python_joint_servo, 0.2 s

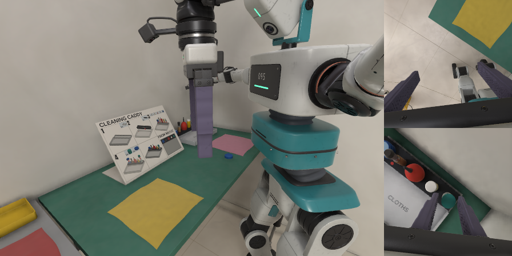R joints 90 86 -107 34 -65 70 134, 318 -811 127, 26 -4 -96, -17 -99 0, 43. L joints 130 53 -104 113 -61 98 -121, 375 231 345, 0 0 -100, 0 -100 0, 128. Torso joints 381. Base. Camera 412 580 480, -6 -95 -32, -100 8 -5
right.servo_j([1.574, 1.509, -1.862, 0.601, -1.138, 1.219, 2.338])
right.gripper.move(0.043)
left.servo_j([2.273, 0.921, -1.814, 1.971, -1.062, 1.709, -2.107])
left.gripper.move(0.128)
torso.move(0.381)
base.move(0.000, 0.000, 0.000)

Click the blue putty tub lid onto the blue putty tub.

right.servo_j([1.671, 1.626, -1.791, 0.814, -1.309, 1.284, 2.380])
left.servo_j([2.273, 0.919, -1.814, 1.971, -1.061, 1.709, -2.106])
